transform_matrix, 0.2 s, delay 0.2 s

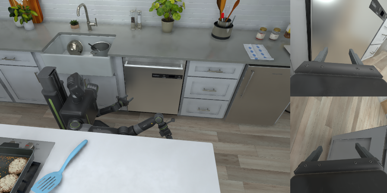R 797 -188 619, 50 -40 -77, 30 -75 59, 110. L 372 417 463, 56 83 -4, 82 -55 16, 70. Camera 704 -1015 1853, -9 72 -69, 99 11 -1
right matrix: 0.811 0.302 0.502 0.797 0.527 -0.749 -0.401 -0.188 0.255 0.589 -0.767 0.619; gripper: 0.110
left matrix: -0.109 0.822 0.559 0.372 0.124 -0.546 0.828 0.417 0.986 0.160 -0.043 0.463; gripper: 0.070

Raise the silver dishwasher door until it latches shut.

done
